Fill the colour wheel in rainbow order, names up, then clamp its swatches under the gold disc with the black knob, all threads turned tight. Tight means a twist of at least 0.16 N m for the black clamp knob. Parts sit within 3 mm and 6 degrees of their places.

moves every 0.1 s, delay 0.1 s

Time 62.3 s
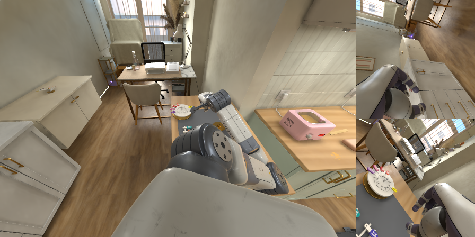C542 R540603390518591537468470590012t515528625i515566625m506544574r490540566l479539559e580611295 L375582183443582502506506400012t515472625i516434626m507457574r490460566l478461559e456556098 E427542

R497453487500488498500e504488526
R497459488500488499500e506485521
R498470490500488499500e506486514
R499480492500489499500e500495512
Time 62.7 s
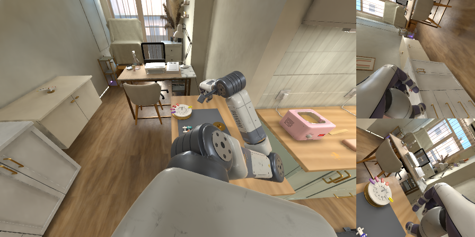C542 R539584385514591540452471583012t515528625i515566625m506544574r490540566l479539559e582606305 L375582182443582502506506400012t515472625i516434626m507457574r490460566l478461559e456556098 E427542

R500490496500493499500e497501508
hold
hold
R500501500
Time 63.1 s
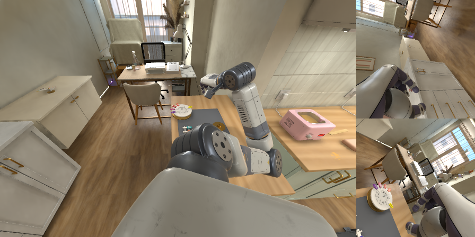C542 R538579383511590541443471577012t515528625i515566625m506544574r490540566l479539559e582605308 L375582183443582502506506400012t515472625i516434626m507457574r490460566l478461559e456556098 E427542

hold
B496499500
B484495500
B470489500
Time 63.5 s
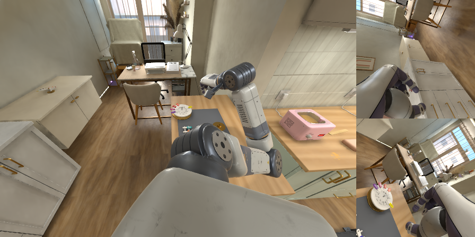C542 R538579383511591541443472577012t515528625i515566625m506544574r490540566l479539559e582605308 L375582183443582502506506400012t515472625i516434626m507457574r490460566l478461559e456556098 E427542

B460485500
B459485500
B469488500
B485494500
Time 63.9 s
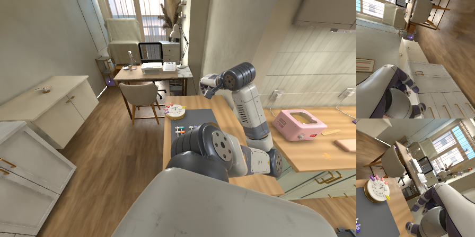C542 R538579383511591541444471577012t515528625i515566625m506544574r490540566l479539559e581605308 L375581182443582502506506400012t515472625i516434626m507457574r490460566l478461559e455556098 E427542

hold
hold
hold
hold
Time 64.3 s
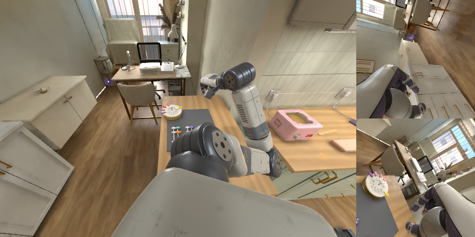C542 R539579383511591541443472577012t515528625i515566625m506544574r490540566l479539559e583605308 L375582183443582502506506400012t515472625i516434626m507457574r490460566l478461559e457556098 E427542

hold
hold
hold
hold
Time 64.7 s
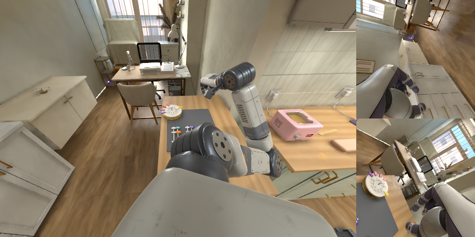C542 R538579383510591541444471577012t515528625i515566625m506544574r490540566l479539559e581605308 L375581182443582502506506400012t515472625i516434626m507457574r490460566l478461559e455556098 E427542

hold
hold
R497504502499503499500
R490508503497507498500
